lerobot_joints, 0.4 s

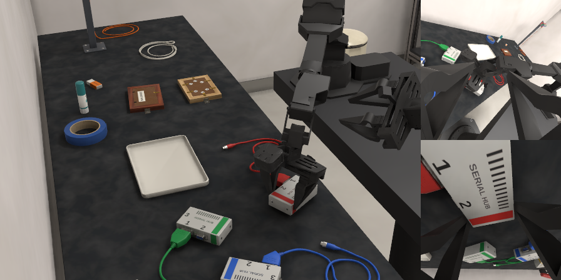R joints 56 48 59 -8 62 29, 407 7 30, 21 10 -97, -50 86 -2, 59. L joints 52 -16 128 -47 -2 -113, 331 119 285, 56 -76 -34, -67 -65 34, 50. Camera 811 897 773, -23 -82 -52, -96 29 -4
{"right_j1.pos": 56.3, "right_j2.pos": 47.9, "right_j3.pos": 59.1, "right_j4.pos": -7.9, "right_j5.pos": 61.7, "right_j6.pos": 29.1, "right_grip.pos": 90, "left_j1.pos": 51.5, "left_j2.pos": -16.2, "left_j3.pos": 127.8, "left_j4.pos": -46.5, "left_j5.pos": -2.4, "left_j6.pos": -112.8, "left_grip.pos": 76}

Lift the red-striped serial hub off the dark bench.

{"right_j1.pos": 51.1, "right_j2.pos": 41.9, "right_j3.pos": 63.2, "right_j4.pos": -11.4, "right_j5.pos": 64.4, "right_j6.pos": 48.0, "right_grip.pos": 83, "left_j1.pos": 51.5, "left_j2.pos": -16.2, "left_j3.pos": 127.8, "left_j4.pos": -46.8, "left_j5.pos": -2.5, "left_j6.pos": -112.6, "left_grip.pos": 76}
